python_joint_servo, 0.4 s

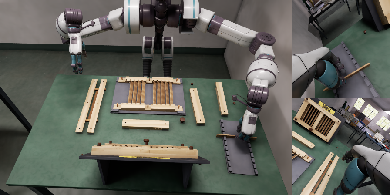R joints 32 70 37 134 77 -100 30, 501 -459 279, 0 0 -100, 100 0 0, 119, tips 21 -14 152, 30 130 154, 6 130 155. L joints 109 63 -79 89 74 -66 24, 812 444 62, -19 2 -98, -98 6 19, 9, tips 21 -43 154, 34 -73 155, 10 -72 154. Torso joints 375. Base. Camera 1410 -53 1055, -64 -2 -76, -3 100 0
right.servo_j([0.558, 1.218, 0.651, 2.330, 1.348, -1.751, 0.524])
right.gripper.move(0.119)
right.move_thumb(0.021, -0.014, 0.152)
right.move_index(0.030, 0.130, 0.154)
right.move_middle(0.006, 0.130, 0.155)
left.servo_j([1.906, 1.104, -1.378, 1.553, 1.288, -1.149, 0.419])
left.gripper.move(0.009)
left.move_thumb(0.021, -0.043, 0.154)
left.move_index(0.034, -0.073, 0.155)
left.move_middle(0.010, -0.072, 0.154)
torso.move(0.375)
base.move(0.000, 0.000, 0.000)

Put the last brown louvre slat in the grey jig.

right.servo_j([0.559, 1.219, 0.651, 2.330, 1.349, -1.751, 0.524])
right.move_thumb(0.021, -0.013, 0.152)
left.servo_j([1.893, 1.105, -1.395, 1.557, 1.271, -1.113, 0.433])
left.move_thumb(0.021, -0.044, 0.154)
